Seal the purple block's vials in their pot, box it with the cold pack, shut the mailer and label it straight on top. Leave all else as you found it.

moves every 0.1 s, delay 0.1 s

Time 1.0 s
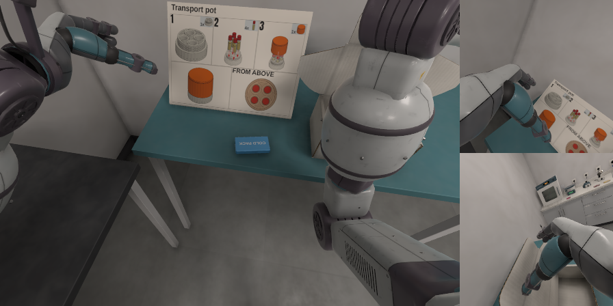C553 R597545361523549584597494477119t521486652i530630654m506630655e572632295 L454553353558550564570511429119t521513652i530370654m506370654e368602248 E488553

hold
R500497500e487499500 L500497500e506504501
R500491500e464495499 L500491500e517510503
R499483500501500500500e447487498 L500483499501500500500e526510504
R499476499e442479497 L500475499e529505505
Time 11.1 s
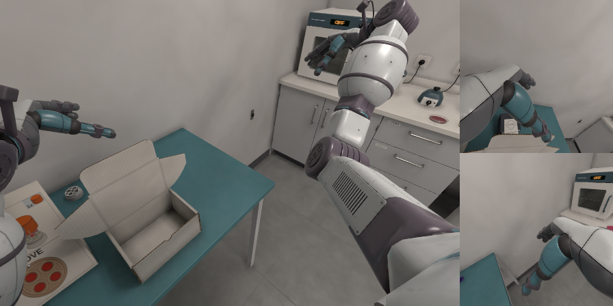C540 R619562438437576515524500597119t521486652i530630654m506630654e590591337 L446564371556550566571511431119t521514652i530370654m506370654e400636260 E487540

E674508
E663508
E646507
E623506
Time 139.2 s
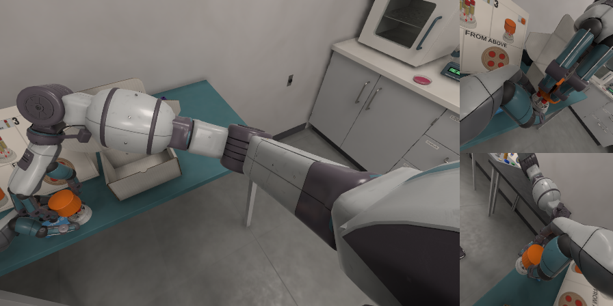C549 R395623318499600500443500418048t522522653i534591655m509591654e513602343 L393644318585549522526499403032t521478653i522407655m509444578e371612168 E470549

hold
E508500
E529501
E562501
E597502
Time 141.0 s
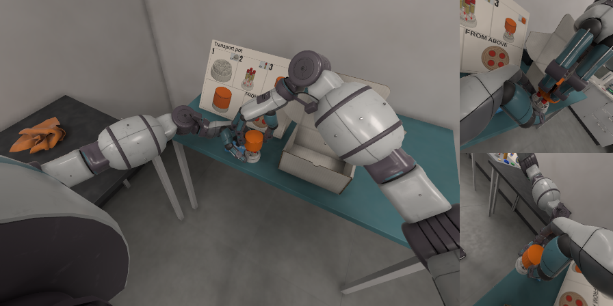C550 R522623369500600500400500506048t521522653i534591655m509591654e605602282 L521644371563548439431499428032t521478653i522407655m509444578e382611312 E529550

R500515501
R500522500
R500521500
R500518500
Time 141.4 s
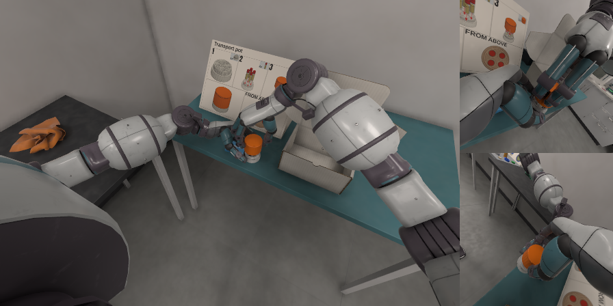C550 R522630369500600500400500506048t521522653i534591655m509591654e604605280 L521644371563548439431499428032t521478653i522407655m509444578e382611312 E529550

R500512500
R500506500
R500503499
hold
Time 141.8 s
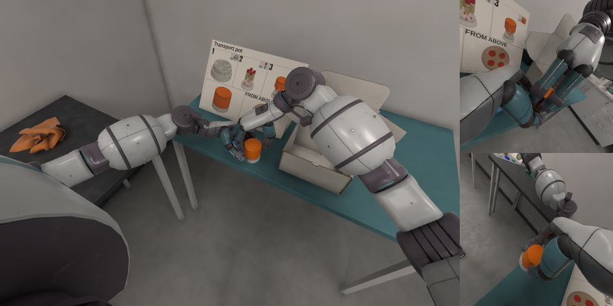C550 R522633370500600500400500507048t521522653i534591655m509591654e604606280 L521644371563548439431499428032t521478653i522407655m509444578e382611312 E529550

hold
hold
R500501500500506500500 L499499500500497500500
R500501500500515500500 L499499500500495500500
R500501499500525499500 L499499498500492500500
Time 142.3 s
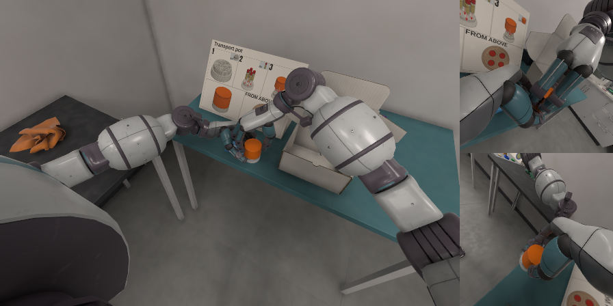C551 R522633370500600500401500512048t520522653i534591655m509591654e605607277 L521644371565548441433499426032t520478653i522407655m509444578e380610311 E529550

R501500499501532499500 L499499498500489500500
R501500499501535500500 L498499498500488500500
R500500499501536500500 L498500498500488500500
R500500499500536500500 L498500498500488500500
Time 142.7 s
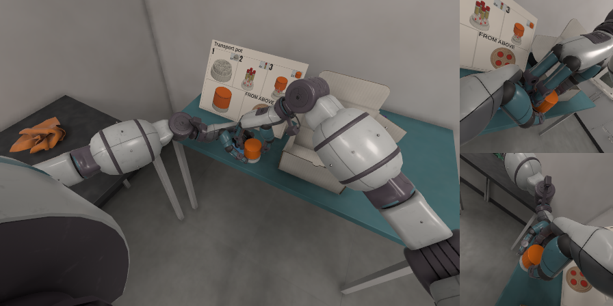C550 R522633370500600500412500547048t520522653i534591655m509591654e608611272 L521644371571548449442499418032t519478653i522407655m509444578e376608309 E529550

R500500499500537499500 L498500499500487500500
R500500499501537499500 L498500499500487501500
R500500499501536499500t505535491 L498500498500488501500
R500500499501536499500 L498499497500488500500e494505486
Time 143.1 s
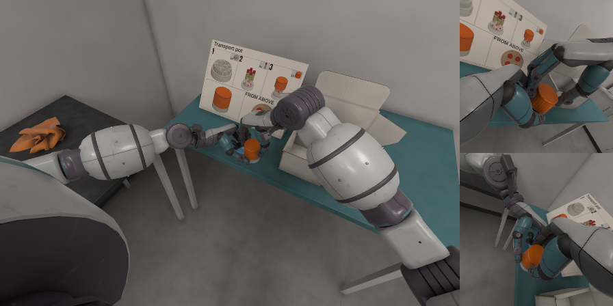C550 R522633370500600500446501584048t520522653i534591655m509592654e606618267 L521644371579548462457498410032t520479653i522408655m509444578e370601308 E529550

R500500499500537499500 L499500497500488499500
R499500499500537499500 L499500498500488500500t505465492
R499499500500536498500e471510508 L499500499500487500500
R499499499500536498500 L499501498500487500500
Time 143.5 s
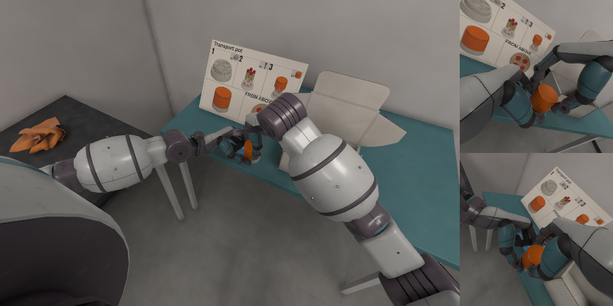C550 R523633369499600500500500600048t521522653i534591655m509591654e594626266 L520644370584548477474498403032t520479653i522408655m509444578e371613294 E529550

R499500499500537498500 L500502498500487500500
R498500499500537498500 L500503498500488501500
R498499499500535498500e464502516 L500502498500488501500
R498498500499529498500 L500502498501490500500
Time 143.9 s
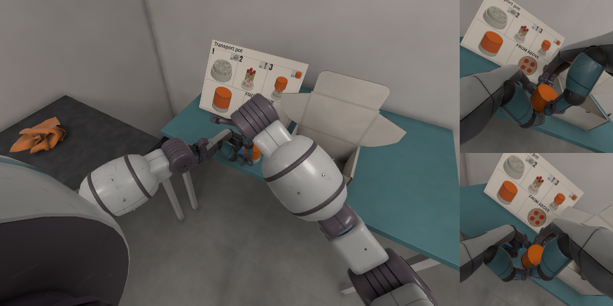C550 R522633369500600500549500587048t521522653i534592655m509591654e580629271 L520644370587548491491498400033t521480653i522409655m509444578e380630277 E529550

R499499500499522499500e485493515 L501503499500492500500
R499499500499512499500 L501503499
hold
hold
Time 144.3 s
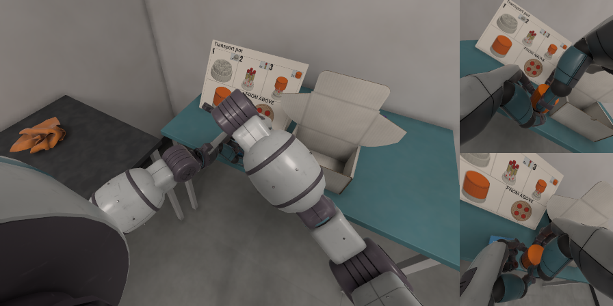C550 R522633369500600500569500572048t521522653i534592655m509591654e576627274 L520644370588548499500498400033t522480653i522409654m509444578e385636269 E529550

hold
R500498499
Lt501481497i502517497
R500498499500499500500 Lt500499500i500501500
R500498500500498500500 L502502501500501501500t500501500i500499500
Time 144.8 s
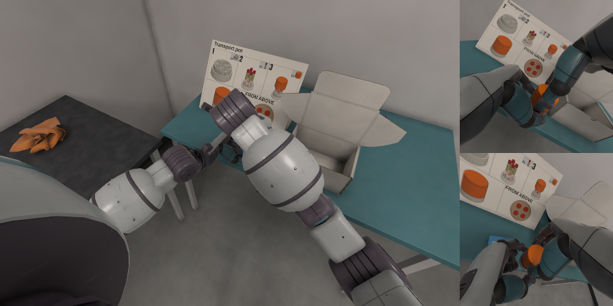C550 R522633369501600499569500572048t521522653i534592655m509591654e576627274 L520644370588548500500498400034t522481653i522409655m509444578e386636269 E529550

L501502501500502501500
R500498500500495500500 L502502501500505500500t500499500i500499500
R500499500500488500500 L501501501500509500500t500499500i500499500
R500500500500480500500 L501500502500513500500t500503500i500495500m500500501e472462544
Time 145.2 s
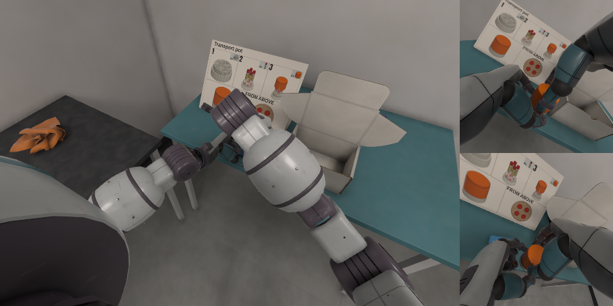C550 R522633369501600500567500575048t521522653i534592655m509591654e577627274 L520645370587549497497498400037t522483654i522408655m509444578e384634272 E529550

R501500500499475501500 L501500503500517500500t499505500i500490500m500501506e470452554
R501500500499472501500 L501500504500519500500t499504500i500492500m500500507e474446560
R501501500500473501500 L500500505500519500500t499501500i500496500m500500507e481447558
R500500500500474502500 L499500505500517500500t500499500m500500507e490459546
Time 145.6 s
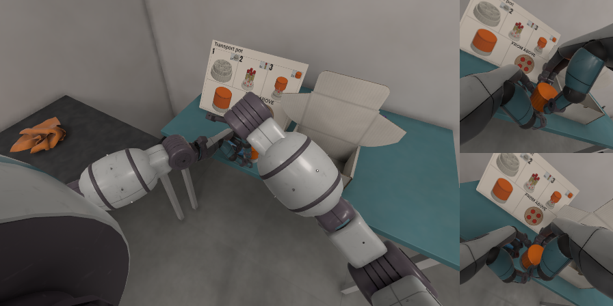C550 R523633369502600499540500592048t521522653i534591655m509591654e587626271 L521645370585549479476499403045t522487654i522399655m509445583e374618291 E529550

R501499500500476502500e526492492 L499499505499516500500t500498500m500501506e501480529
R501500500500474502500 L501500504499518500500m500501505e513503515
R501498500500468501500 L503498504500522499500
R501500500500462501500 L504499503500526499500
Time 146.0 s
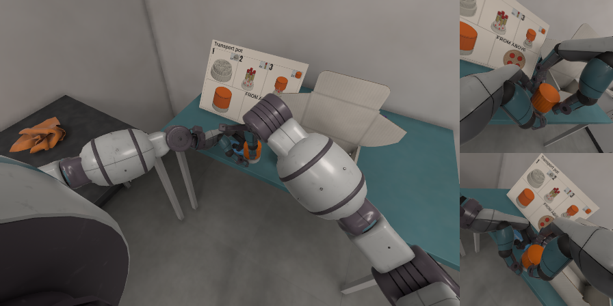C550 R522633370502600500499500600048t521522653i534591655m509591654e600621268 L521645371576549457451498413043t522486654i522398655m509446592e376611305 E529550

R501500501500460502500 L504499504500528499500m500500501
R501500502500460503500 L505499505500528499500
R501499502499460502500 L505500504500527500500
R501499501499459502500 L505499503500527500500
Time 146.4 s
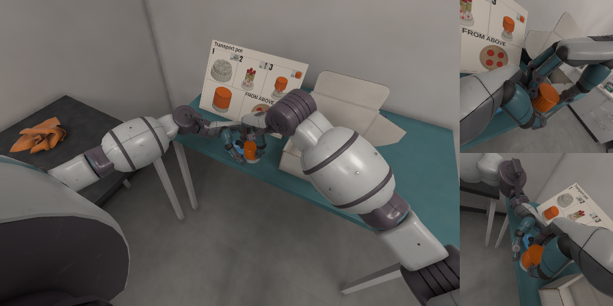C550 R522633370502600500453501588048t521522653i534591655m509591654e608616267 L521645372559548435426500433043t522485654i522398655m509446593e387616312 E529550

R500499500499459502500 L505499503500528500500
R500500501499460502500 L505500503500528501500
R500500501499460502500 L506500502500528501500
R500499501499463502500 L506499501500526501500e545490534
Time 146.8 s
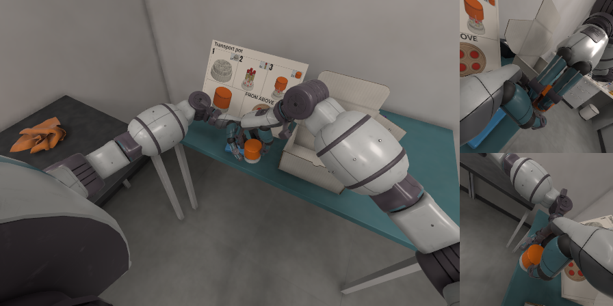C550 R522633370501600500410501543048t521522653i534591655m509591654e610606275 L522645372527548417405500469043t522485654i522398655m509446593e409617329 E529550

R500499501499470501500 L505499501500521501500e536487529
R500499501499479501500 L502499501500515501500e525489520
R499498500500489500500
hold
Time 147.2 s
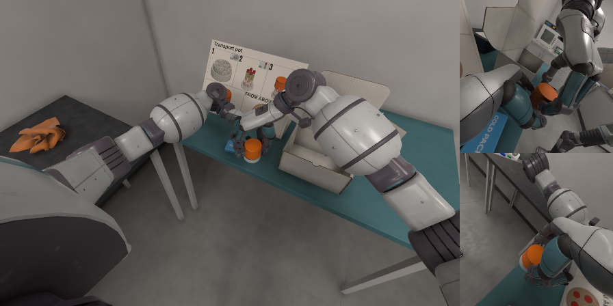C551 R522633370500600500400500508048t521522653i534591655m509591654e607602280 L522645372506548412400500493043t522485654i522398655m509446593e419613336 E529550

R499499499500500500500 L500500499
hold
hold
hold
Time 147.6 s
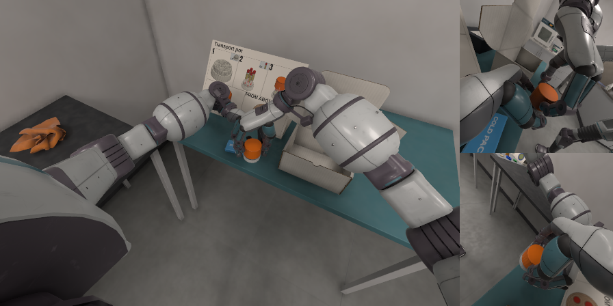C550 R522633370500600500400500505048t521522653i534591655m509591654e607602281 L522645372504548412400499495043t522485654i522398655m509446593e420613337 E529550

hold
R500499500500501500500 Lt500499500i500502500
R500499500500502500500 L500500500500499500500t500496500i500505500
R500500500
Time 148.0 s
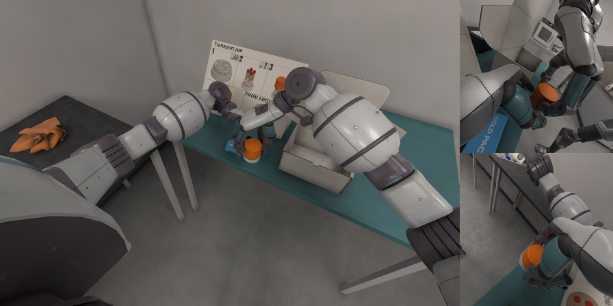C550 R522633370500600500400500506048t521522653i534591655m509591654e607602280 L522645372504548412400499495042t522485654i522400655m509446593e420613337 E529550

Lt500496500i500505500
Lt500496500i500505500
Lt500496500i500505500
Lt500496500i500499500
Lt500494499i500506499m500500499
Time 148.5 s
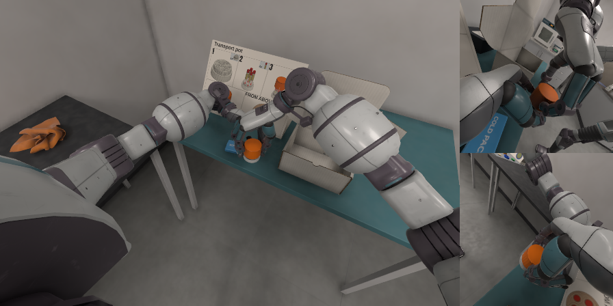C550 R522633370500600500400500507048t521522653i534592655m509591654e607602280 L522645372505548412400499494034t522480654i521405655m509446593e420613336 E529550

R500500500500501500500 Lt501482497i502520497m500500497
L500500500500499500500t503470493i505532493m500501496
Lt503467492i505534491m500500496
R500499500500501500500 L499500500500499500500t503465491i506535490m500500496
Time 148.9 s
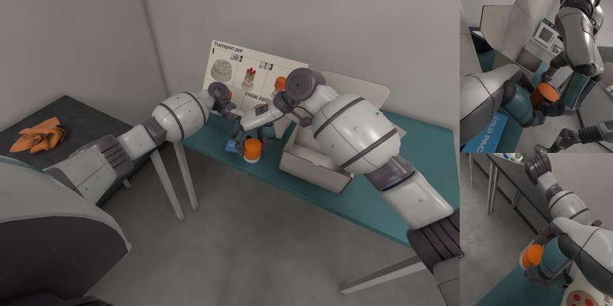C550 R522633370500600500400500508048t521522653i534591655m509591654e607602280 L522645372506548412400499493031t522478653i522407655m509446590e420613336 E529550

R500499500500507500500 L499500500500495500500m500500496
R501500500500515500500 L498500500500490500500m500500496
R500500499500524500500 L496500499500484500500i504535490m500500496
R500499499500531499500 L495499498500479500500
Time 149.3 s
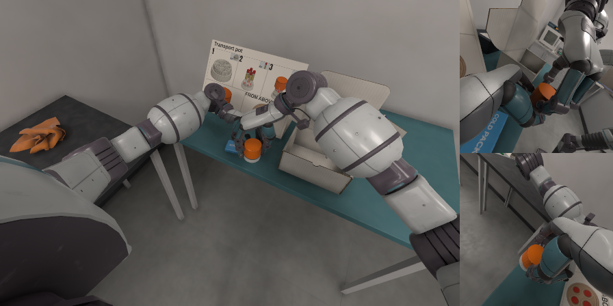C551 R522633370500600500402500522048t521522653i534591655m509591654e608603278 L522645372513548413401499484030t521477653i523407655m509446584e416614334 E529550

R500499499500535499500 L494499498500476500500m500500496
R500499499501536500500 L494500498500475500500
R500500499501536500500 L494501498500475500500e455496471
R500500499501536499500 L495501498500475500500m500498498
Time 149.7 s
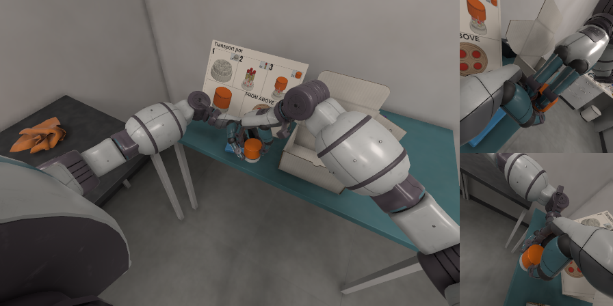C550 R523633370500600500424500564048t521522653i534591655m509591654e612608271 L522645372540548422411499454031t521477653i522407655m509446580e400615324 E529550

R500499499500536499500 L495500498500475500500
R499500498500536499500 L495501497500475500500
R499499499500536499500 L495501498500475500500
R499499499500535498500 L496501498500476500500
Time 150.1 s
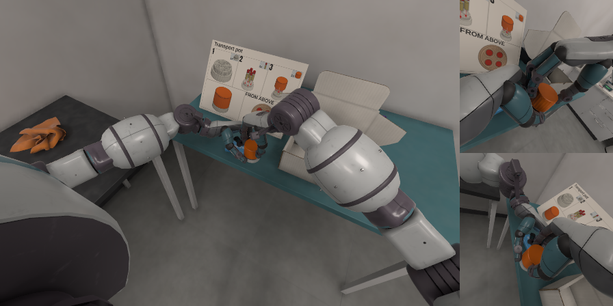C550 R523633370499600499464500593048t521522653i534592655m509591654e609615267 L521645371563548439431499427032t521478653i522407655m509444579e384612313 E529550

R499499499500533498500 L497501498500477500500
R499499499500530498500 L497502498500479501500
R499499499500527498500 L497501498500481500500
R499499499500523498500 L499500497500484500500e488494490
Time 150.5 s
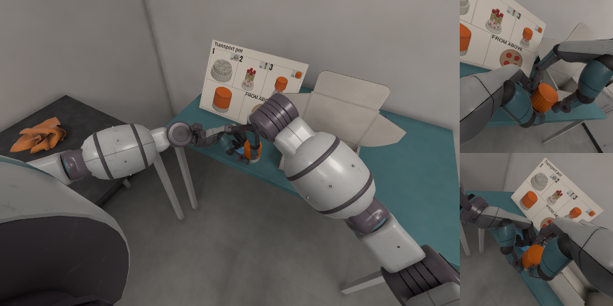C550 R523633370499600500508500600048t521523653i534592655m509592654e600621268 L521645371578549461456498410032t522479653i522408654m509444578e372604308 E529550

R499499498500520498500 L500501497500487500500
R500499498499519498500 L500501497500487500500
R499499499499522498500 L499501497500485500500
R499499499499527499500e472503513 L499501497500481500500e523561437
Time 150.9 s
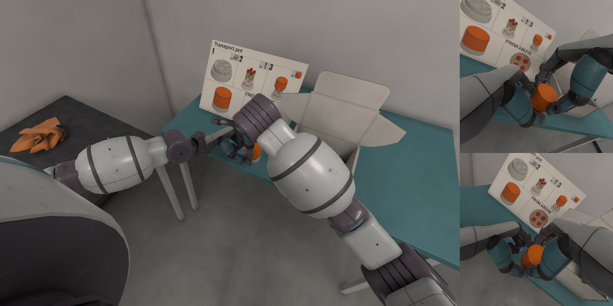C550 R523633370500600500541500591048t521523653i534592655m509592654e589624271 L521644370585548478476498403032t522479653i522408654m509444578e371613295 E529550

R498499499500528499500t505535491i497480495m500484495 L499501497500480501500e528557438
R498499499500524498500e480496515 L499501498501483501500
R499499500499517498500e493489516 L500501499500488501500
L500502500500493500500
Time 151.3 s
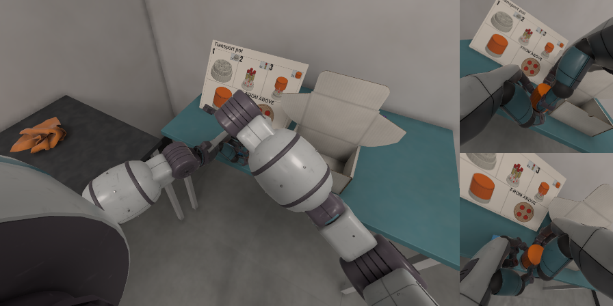C550 R522633370500600500566500575049t522522653i533592655m509591654e581625275 L520644370587548496497499400032t521479653i522408654m509444578e379629278 E529550

hold
hold
hold
L500501500500501500500t503471494i504527494
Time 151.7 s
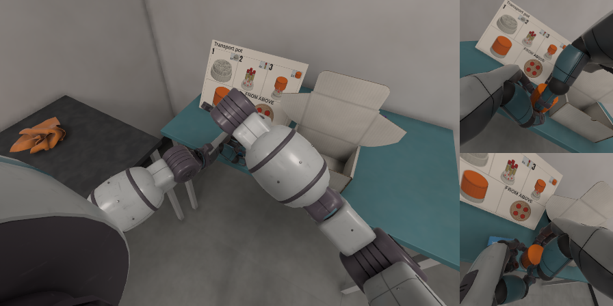C550 R522633370501600500569500572049t523522653i533592655m509591654e581622277 L520644370588548500501499400032t521479653i522408654m509444578e383634272 E529550

R500499499500499500500 L501502501t501489499i501510499
R500499499500498500500 L501502501t500501500i500499500
R500499499499497500500 L501502501499502501500
R500499499499491500500 L501501501500507501500i500499500
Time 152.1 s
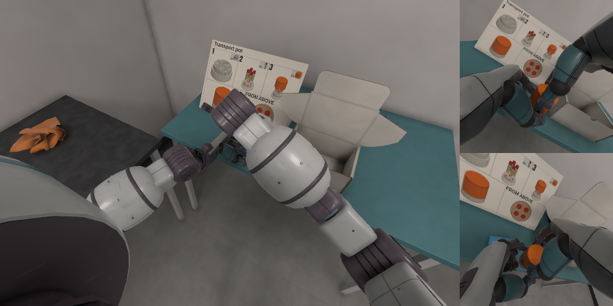C550 R522633369501600500568500573049t523522653i533592655m509591654e582622277 L520644370588548499500499400036t522481654i522407655m509444578e383633272 E529550

R500499500500484500500t502535491i498480495 L501500502500512500500t499499500i500499500
R501500500500477501500e527495492 L501501504500515500500t499501500i500498500e472454552
R501500500500474501500 L501501504500518500500t499505500i500494500m500501503e475446559
R502500500500473501500 L501500504500519500500t500506499i500492500m500500507e479440562
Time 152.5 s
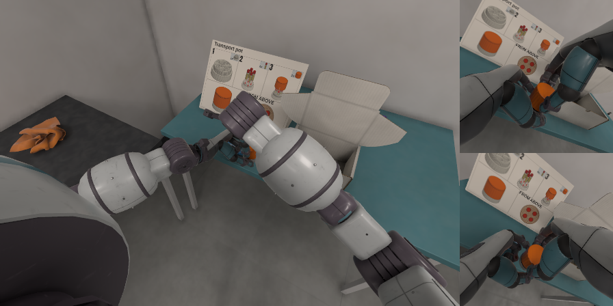C550 R522633369501600500549500587049t523522653i534592655m509591654e588621275 L521644370586548485483499401038t521483654i522405655m509444579e375622286 E529550

R501500500500476501500 L500499504500516500500t500503499i500495500m500500507e486442556
R501500500499479501500 L498499505499513500500m500500507e493454543
R500500500500481501500 L498500504499512500500t500499500m500501506e500472529
R500501500500482501500 L499500503500512500500m500501506e506494515
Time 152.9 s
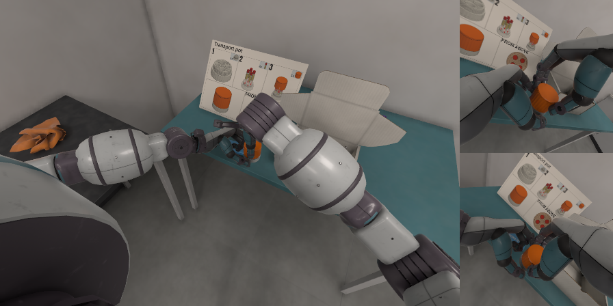C550 R523633370502600499519500598048t522522653i534591655m509591654e598618272 L521645371581548467463499407045t521487653i522399655m509445588e369601307 E529550

R500500500500477502500 L502500503500516500500t500499501
R501499500500468502500 L503499504500522500500
R502499501500462501500 L505498504500526499500t500499500m500500501
R502501501500460501500 L505498504500527499500
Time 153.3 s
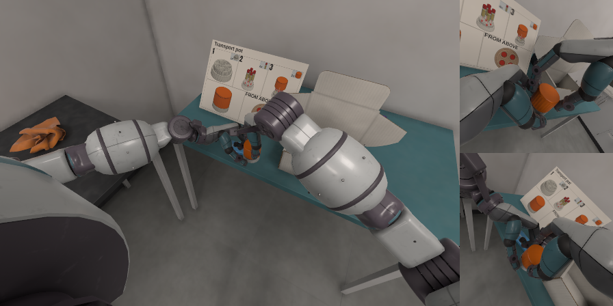C550 R522633369502600500482500598048t522522653i534591655m509591654e606615270 L521645371570549448441499419043t521486654i522399655m509446592e374604311 E529550

R501500501499460502500 L505499504500528500500
R500500501499459502500t501535491 L504500504500528500500
R501499501499459502500 L505500504499528500500
R501500501499460502500 L505500503499527501500
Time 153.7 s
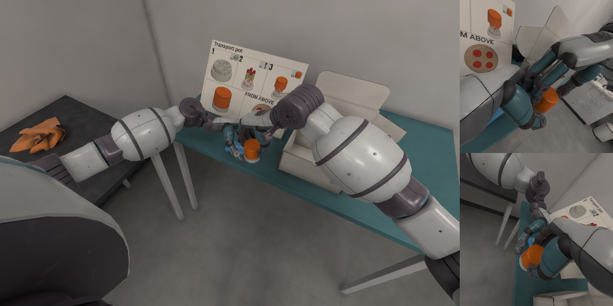C550 R522633370502600500432501573048t521522653i534591655m509591654e614607270 L521644371547548426416500446043t521485653i522399655m509446593e390612319 E529550

R500500501499460502500 L506500503500527501500
R500499501499460502500 L505500502501528501500
R500500501499464502500 L505500502500525501500e546493529
R500499501500472501500 L504499501500519501500
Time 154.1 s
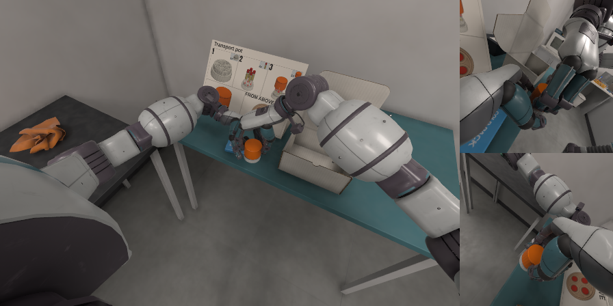C550 R522633370501600500404501526048t521522653i534591655m509591654e614600276 L522644372517548414402500481043t521485653i522399655m509446593e409614331 E529550

R499500500500482501500 L502500501500512501500
R499499500 L501500499501506501500
hold
hold
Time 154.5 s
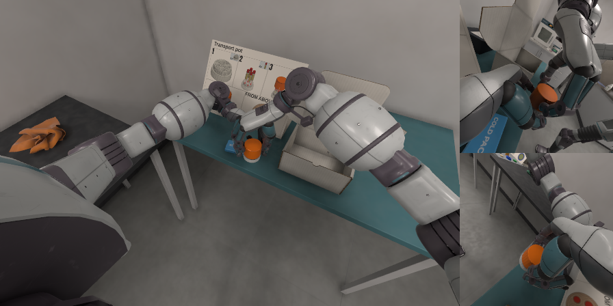C550 R522633370499600501400499505048t521522653i534591655m509591654e610598281 L522644372504548412400500495043t521485653i522399655m509446593e419612337 E529550

hold
L500501501
Lt500498500i500502500
R500500500499501500500 L500500500500499500500t500495500i500505500
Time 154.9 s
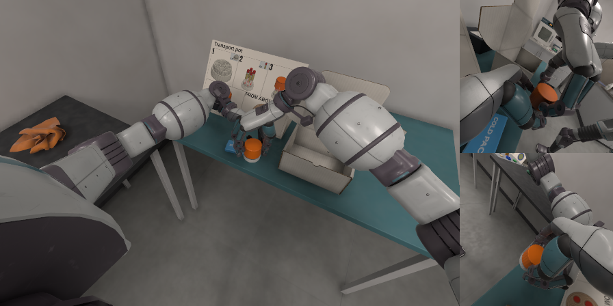C550 R522633370500600500400500505048t521522653i534591655m509591654e610598281 L522644372504548413400499495043t521485653i522399655m509446593e419612338 E529550

R500500499500502500500
L499500500500499500500t500496500i500505500
Lt500496500i500505500
R500499501 Li500501500
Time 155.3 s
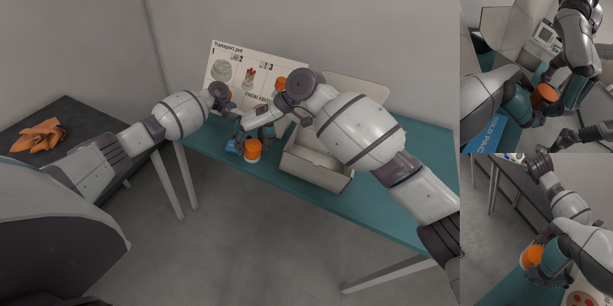C550 R522633370500600500400500507048t521522653i534591655m509591654e610598281 L522644372505548413400499494035t521480653i522404655m509446593e419612338 E529550

Lt500501500
Lt501488498i502513498m500500498
R500500500500501500500 Lt502476496i504526495m500501496
Lt503467492i505534491
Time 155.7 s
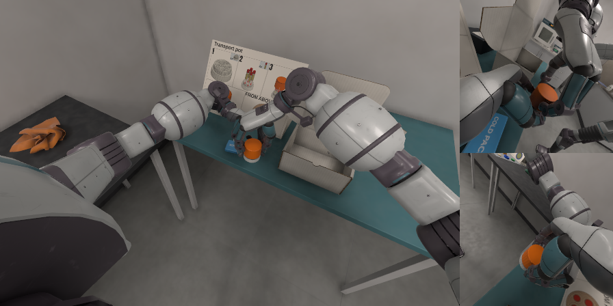C550 R522633370499600500400499507048t521522653i534591655m509591654e610598281 L522644372505548413400499494032t522478653i522406654m509446591e419612337 E529550

Lm500500496
L500500499500499500500t503466492i505534491m500500496
R500500500500502499500t504535491 L500500500500498500500m500500496
R500499500500508500500 L499500500500495500500m500500496
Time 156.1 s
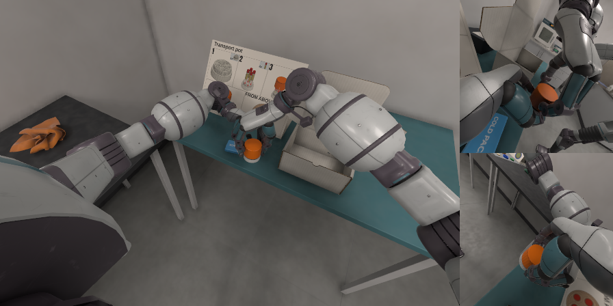C550 R522633370500600500400500508048t521522653i534591655m509591654e610598281 L522644372506548413400499493030t522477653i522407654m509446586e418612337 E529550

R500499500500516500500 L498500499500490500500
R500500499500525500500 L496500498500483500500t503466491m500500496
R500499499500531500500 L495499498500478500500
R500499499501535500500 L494499498500476500500m500499497
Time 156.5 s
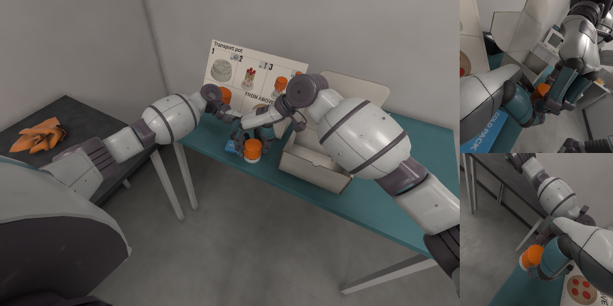C551 R522633370500600499406500534048t521522653i534591655m509591654e613600277 L522644372520549415403499477030t521477653i522407654m509446582e411613333 E529550

R499500499501536500500 L494500498500475500500
R500500499501536499500 L495500497500475499500e455495471
R499500499501535499500 L496501497500475499500
R499499500501535499500 L496500497500475500500
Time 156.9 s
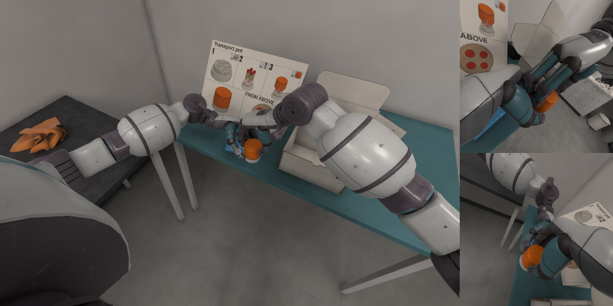C550 R523633370500600499434501575048t521522653i534591655m509591654e616605271 L521644372546549426416499446031t521477653i523407654m509445580e394612323 E529550

R499500499500536500500 L496501497499475500500
R499499499500536499500 L496500496500475500500
R499499499500535499500 L496501497500476500500
R498499499501531498500e479511508 L497501497500478500500
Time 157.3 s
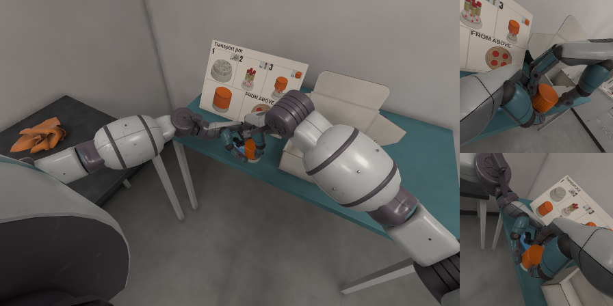C550 R523633370499600499478501597048t521522653i534591655m509591654e611611269 L521644371568549445438498421031t521477653i523407654m509445580e379608313 E529550

R498500499500528498500 L498502498500480500500
R499499500500524498500 L499501498500483500500
R499498499500520499500 L499500498500486500500e489486498
R499498499500517499500 L500500497500489500500
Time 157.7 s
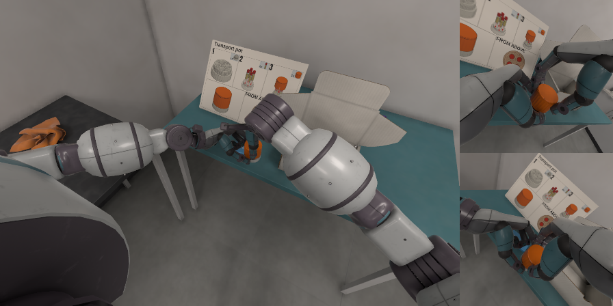C550 R523633370500600500518500598048t521522653i534591655m509591654e601617272 L520644371580549466462498408031t521478653i523408654m509445580e368596311 E529550

R498499498499516499500 L501501496500489500500
R498499499499516499500 L500501497500489500500t505465491m500499499
R498499499499520499500 L499502497500486500500e513555448
R499499500499526498500 L500501497500482500500e521563438
